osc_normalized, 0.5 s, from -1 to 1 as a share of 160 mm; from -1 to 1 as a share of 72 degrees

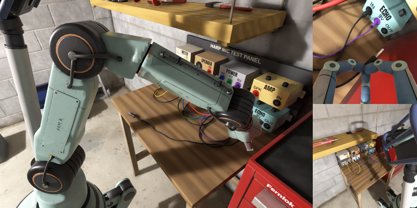R 554 -237 80, 60 6 -80, 28 -95 14, 2, tips 0 -8 132, 7 4 128, -7 7 133. Base. Camera 96 -428 535, 40 70 -60, 84 -53 -6

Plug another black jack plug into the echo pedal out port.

[0.369, 0.005, -0.232, -0.004, -0.018, 0.022, 1.00, 0.000, 0.000, 0.000, 0.000, 0.000, 0.000, 0.000, 0.000, 0.000, 0.000, 0.000, 0.000]
